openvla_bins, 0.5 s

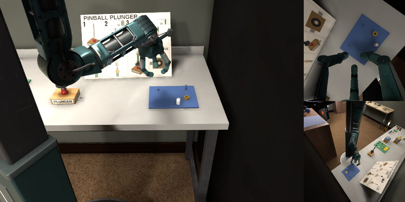R 19 -123 938, 21 62 75, 10 75 -65, 36, tips 0 -27 153, 22 13 152, -23 13 153. Base. Camera 585, -2 -81 -58

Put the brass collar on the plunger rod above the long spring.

179 146 133 114 166 188 62 128 128 128 128 128 128 128 128 128 128 128 128
